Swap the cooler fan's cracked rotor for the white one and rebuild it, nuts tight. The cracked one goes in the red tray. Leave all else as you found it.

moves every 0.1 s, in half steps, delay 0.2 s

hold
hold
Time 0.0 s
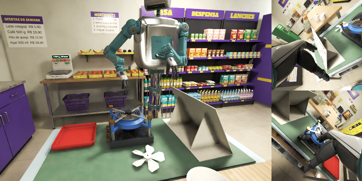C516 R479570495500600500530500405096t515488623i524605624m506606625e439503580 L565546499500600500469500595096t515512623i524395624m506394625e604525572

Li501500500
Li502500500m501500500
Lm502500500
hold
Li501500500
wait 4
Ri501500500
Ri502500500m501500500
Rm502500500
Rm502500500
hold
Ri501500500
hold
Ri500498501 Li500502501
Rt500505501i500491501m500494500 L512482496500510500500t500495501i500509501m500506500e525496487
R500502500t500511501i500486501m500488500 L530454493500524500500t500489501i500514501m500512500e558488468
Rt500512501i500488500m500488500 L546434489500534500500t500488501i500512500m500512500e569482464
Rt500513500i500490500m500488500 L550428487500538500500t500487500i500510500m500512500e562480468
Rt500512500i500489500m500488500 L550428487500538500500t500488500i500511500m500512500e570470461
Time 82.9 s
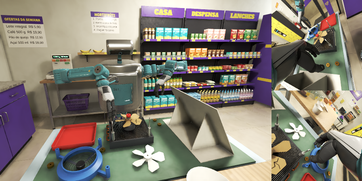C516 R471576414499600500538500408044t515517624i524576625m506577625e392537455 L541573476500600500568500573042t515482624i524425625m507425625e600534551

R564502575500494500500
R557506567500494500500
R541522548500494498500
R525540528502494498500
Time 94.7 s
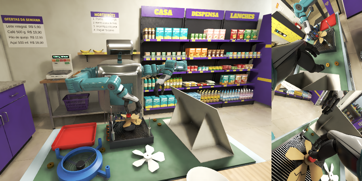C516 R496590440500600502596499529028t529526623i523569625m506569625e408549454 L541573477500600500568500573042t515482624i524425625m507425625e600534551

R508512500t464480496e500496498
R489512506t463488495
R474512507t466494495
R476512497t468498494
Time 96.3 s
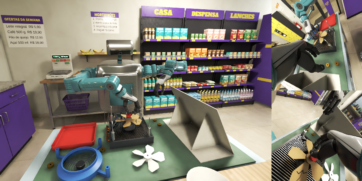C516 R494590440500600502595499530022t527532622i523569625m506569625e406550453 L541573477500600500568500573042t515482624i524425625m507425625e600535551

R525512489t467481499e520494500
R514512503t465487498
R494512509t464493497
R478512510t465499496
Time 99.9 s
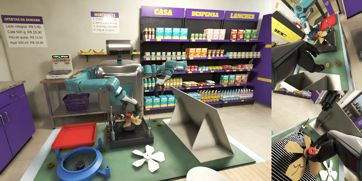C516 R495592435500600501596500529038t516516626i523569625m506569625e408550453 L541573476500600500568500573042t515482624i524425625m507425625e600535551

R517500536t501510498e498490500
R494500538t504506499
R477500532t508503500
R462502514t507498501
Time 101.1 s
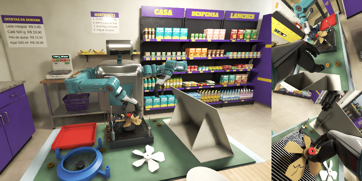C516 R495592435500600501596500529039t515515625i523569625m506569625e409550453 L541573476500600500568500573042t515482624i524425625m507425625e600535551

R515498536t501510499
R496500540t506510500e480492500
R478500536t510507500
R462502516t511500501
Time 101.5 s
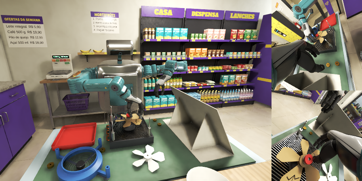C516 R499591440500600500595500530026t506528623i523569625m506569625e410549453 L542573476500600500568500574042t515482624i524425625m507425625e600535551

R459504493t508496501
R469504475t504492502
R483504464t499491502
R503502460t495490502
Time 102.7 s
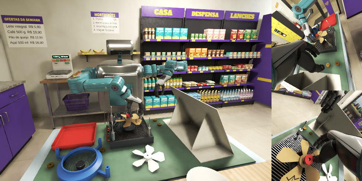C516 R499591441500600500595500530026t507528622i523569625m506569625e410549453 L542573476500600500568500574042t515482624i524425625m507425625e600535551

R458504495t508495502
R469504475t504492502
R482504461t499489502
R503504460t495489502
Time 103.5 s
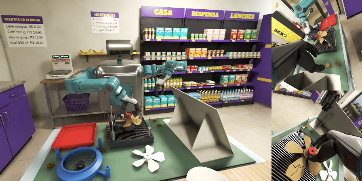C516 R495591435500600501596500529039t516515625i523569625m506569625e408549453 L541573476500600500568500573042t515482624i524425625m507425625e600535551

R517498536t500510499
R496498540t505510500e478492499
R476500536t510508501
R461504518t512501501
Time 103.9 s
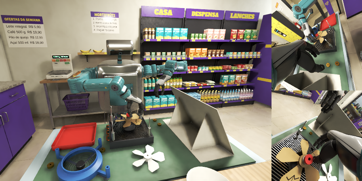C516 R499591440500600500595500530027t505527623i523569625m506569625e410549453 L542574476500600500568500574042t515482624i524425625m507425625e600535551

R458506495t510495502
R469504473t505492502
R484502462t500490502
R502502462t496490501
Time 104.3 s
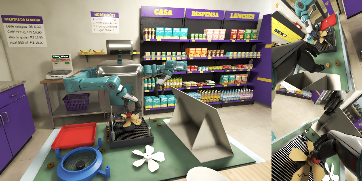C516 R492591441500600500596500530022t522532624i523569625m506569625e403549454 L541573476500600500568500573042t515482624i524425625m507425625e600535551

R522502466t492493501
R536500483t491500500
R540500506t493505499
R529500527t497507499
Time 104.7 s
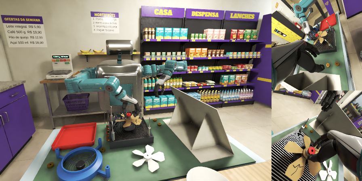C516 R495591435500600501596500529038t515516625i523569625m506569625e409549453 L541573476500600500568500573042t515482624i524425625m507425625e600535551

R515500536t501507499e498492500
R492500537t504505500
R475502531t506502500
R463504512t506498501
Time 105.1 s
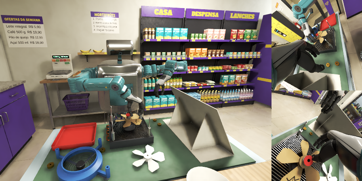C516 R499591441500600500595500530026t510528623i523569625m506569625e409548453 L542573476500600500568500574042t515482624i524425625m507425625e600535551

R459504493t505495501
R471502475t501494501
R483502466t499494501
R493500476t497496500
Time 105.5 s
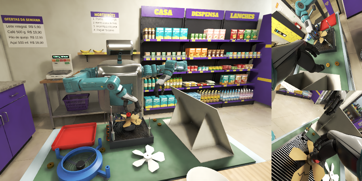C516 R492591441500600500596500529028t519526624i523569625m506569625e403549454 L541573476500600500568500573042t515482624i524425625m507425625e600535551

Rt497499500
Rt498501500
hold
R503500497
R513500486
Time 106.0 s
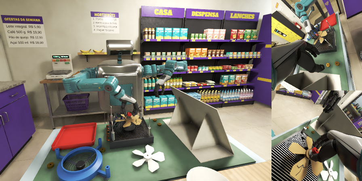C516 R491591438500600500596500529031t515523625i523569625m506569625e403549453 L541573476500600500568500573042t515482624i524425625m507425625e600535551

R525498481498500500500
R533498489
R536500504
R526500522
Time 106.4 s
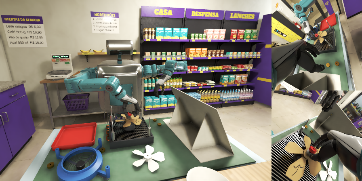C516 R495591435500600500596500529030t515524625i523569625m506569625e409549453 L542573476500600500568500573042t515482624i524425625m507425625e600535551

R511500533e496492499
R492500535e478492499
R478500528e465496501
R467500511
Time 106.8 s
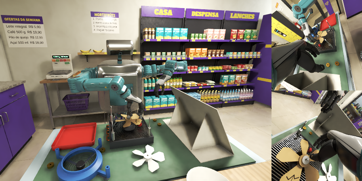C516 R499591440500600499596500529030t515524625i523569625m506569625e409548453 L542573476500600500568500573042t515482624i524425625m507425625e600535551

R464500494
R474500478
R484500468
R487500475
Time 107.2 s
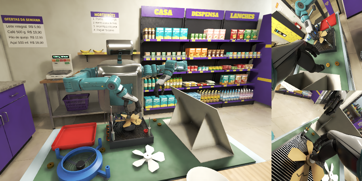C516 R492591441500600499596500529030t515524625i523569625m506569625e403548454 L541573476500600500568500573042t515482624i524425625m507425625e600535551

R486500487
R491500496
hold
hold
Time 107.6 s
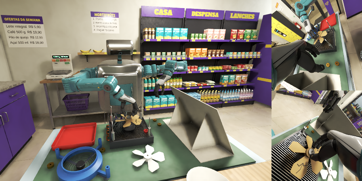C516 R489591437500600499596500529030t515524625i523569625m506569625e402549454 L541573476500600500568500573042t515482624i524425625m507425625e600535551

hold
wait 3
R500470500500502500500t500495500i500505500m500506500
R498440500500504500500t500494500i500506500
R496426501500510500500
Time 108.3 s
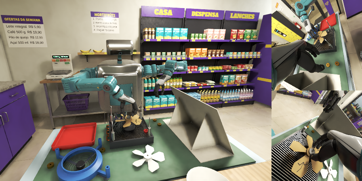C516 R489589437500600500596500529032t515523625i523571625m506571625e402548454 L541573476500600500568500573042t515482624i524425625m507425625e600535551

R487430501500516500500e483456503
R465450501500520500500e458462507
R442474502502520500500
R421490504502520500500
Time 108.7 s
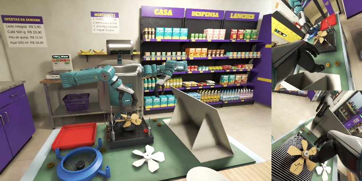C516 R486575437500600499598500519042t515518625i523575625m506575625e397539454 L542573476500600500568500573042t515482624i524425625m507425625e600535551

R407496505500522500500
R401498505500522500500
R399500505502522500500
R399502505502522500500e410502548
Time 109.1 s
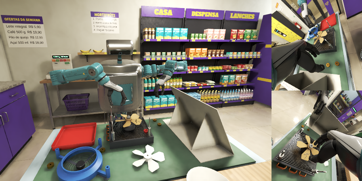C516 R467573438500600499600500503042t515518625i523575625m506575625e378540460 L541573476500600500568500573042t515482624i524425625m507425625e600535551

R399502505502522500500e415496555
R400500507502522500500
R401498505500522500500
R407500505500520502500
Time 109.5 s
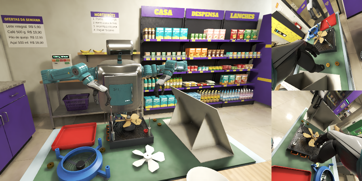C516 R445573439501600500599499486042t515518625i523575625m506575625e359540471 L541573476500600500568500573042t515482624i524425625m507425625e600534551

R415500504502518502500
R432500504502516500500
R451500502502512500500
R475500501
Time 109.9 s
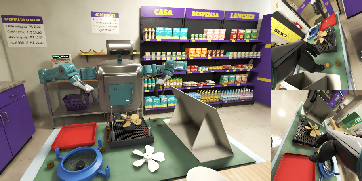C516 R427573440500600500596500472042t515518625i523575625m506575625e346542484 L541573476500600500568500573042t515482624i524425625m507425625e600534551

hold
R500500500
hold
hold
Lt500503501i500495501m499504498
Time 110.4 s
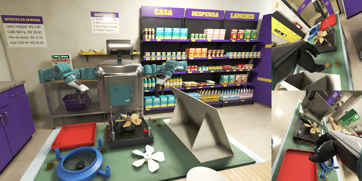C516 R424573440500600501595500470042t515518625i523575625m506575625e345542486 L541573476500600500568500573042t515482624i524425625m507425625e600534551

Lt500512502i497485502m498517488
Lt500522500i495476500m499530468
Lt500525498i494477497m500524459
Lt500518497i494486496m501512466
Lm501502486
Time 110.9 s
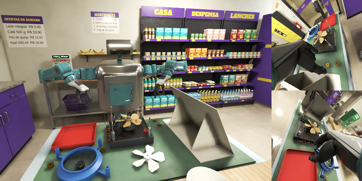C516 R424573440500600501595500470042t515518625i523575625m506575625e345542486 L541573476500600500568500573060t515503625i519401626m505454593e600534551

Lm501501494
Lm500500496
hold
Rt500497500i500504501m500497499
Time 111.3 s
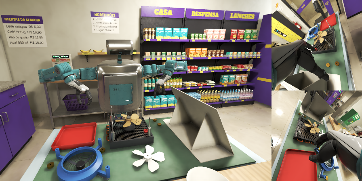C516 R424573440500600501595500470042t515518625i523575625m506575625e345542486 L541573476500600500568500573071t515512623i515395623m506457576e600534551

Rt500489501i498513502m499483489
Rt500478500i495523500m499472472
Rt500475498i494524497m500476461
Rt500481497i494516496m501487467
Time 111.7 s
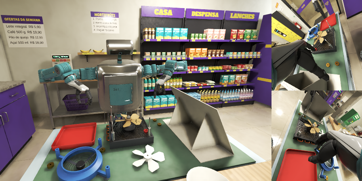C516 R424573440500600501595500470051t515507626i521590627m505556612e345542486 L541573476500600500568500573071t515512623i515395623m506456574e600534551

Rt500490498m501498481
Rm500498492
Rm500499495
hold
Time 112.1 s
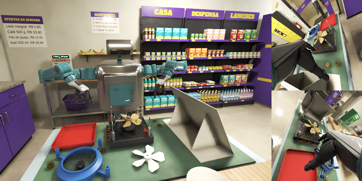C516 R424573440500600501595500470072t515488623i515605623m506544578e345542486 L541573476500600500568500573071t515512623i515395623m506456574e600534551

L495500497500498500500t500497501i500510502
L474500480500486500500t500492501i500515501
L451500463500474500500t500489501i500516495
L436500454500466500500t500488500i500513488e478448430
